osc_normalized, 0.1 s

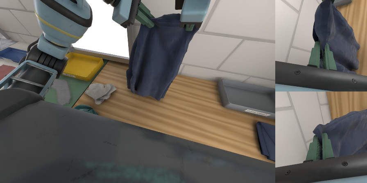R 518 -54 1254, 63 -20 -75, -76 4 -65, 7. L 522 73 1249, 48 -65 -59, -76 3 -65, 7. Base. Head 15 55. Camera 148 19 1368, 55 15 -82, 26 -97 0

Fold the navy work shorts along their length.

[0.017, -0.005, 0.083, -0.004, -0.027, 0.000, 0.89, 0.006, 0.000, 0.077, -0.009, -0.029, 0.006, 0.92, 0.000, 0.000, 0.000, 0.000, 0.000]
